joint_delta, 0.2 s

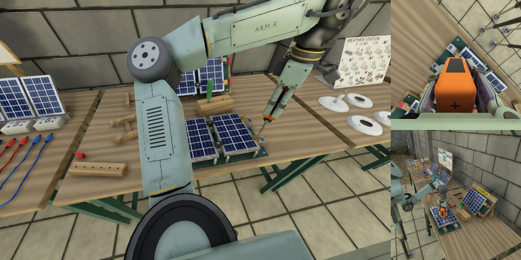R joints -8 118 69 99 -122 -104 -142, 509 -333 1073, 0 -1 -100, -67 75 -1, 41. Torso joints 613. Base. Head -11 49. Camera 232 -15 1341, 65 -13 -75, -20 -98 0

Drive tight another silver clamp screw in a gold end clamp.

R499492507507505507500490 T499 B500500500
